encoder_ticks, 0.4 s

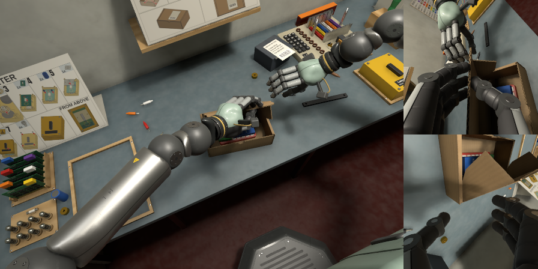R joints 52 54 -56 103 -55 0 45, 582 -136 153, 30 64 -70, 4 73 68, 64, tips 0 -41 145, 23 40 147, 0 40 147, -23 41 147. L joints 65 57 -84 121 -19 -3 100, 520 9 216, 34 -84 -43, -60 16 -78, 0, tips 0 7 145, 23 -10 147, 0 -8 146, -23 -6 146. Torso joints 762. Base. Camera 179 243 763, 51 -11 -85, -38 -92 -11
2640,2661,1413,3225,1417,2044,2564,64,0,-41,145,23,40,147,0,40,147,-23,41,147,2788,2695,1090,3419,1829,2018,3183,0,0,7,145,23,-10,147,0,-8,146,-23,-6,146,762,0,0,2048

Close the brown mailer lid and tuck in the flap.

2784,2457,1266,2796,1358,2335,2460,65,0,-42,145,23,40,147,0,41,147,-23,41,147,2702,2715,1064,3426,2005,2018,2930,0,0,-11,134,23,4,141,0,5,141,-23,3,142,761,0,0,2048
